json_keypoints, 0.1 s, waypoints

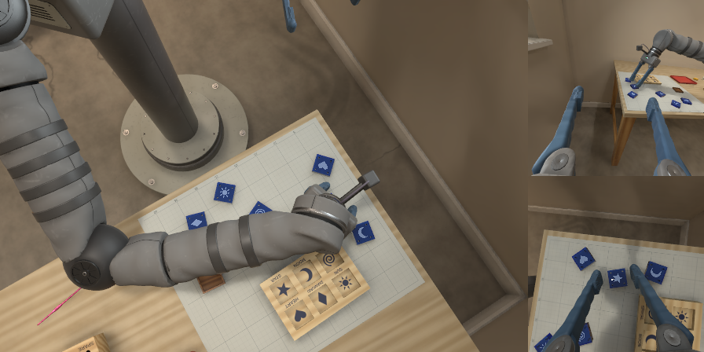R 584 -283 42, 19 35 -92, 89 -46 0, 56. L 462 53 165, 63 -75 -20, -77 -64 -3, 124. Camera 486 -453 868, -7 22 -97, 97 26 -1
{"right": {"points": [562.1, -325.4, 152.3, 550.7, -265.3, 42.3, 618.0, -300.3, 42.3]}, "left": {"points": [387.1, 142.8, 188.7, 406.9, 6.8, 162.2, 518.0, 98.3, 166.9]}}

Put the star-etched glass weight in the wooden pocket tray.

{"right": {"points": [562.6, -326.3, 137.2, 551.8, -265.0, 27.9, 618.9, -300.3, 27.7]}, "left": {"points": [387.1, 142.8, 188.7, 406.8, 6.8, 162.2, 517.9, 98.3, 166.9]}}
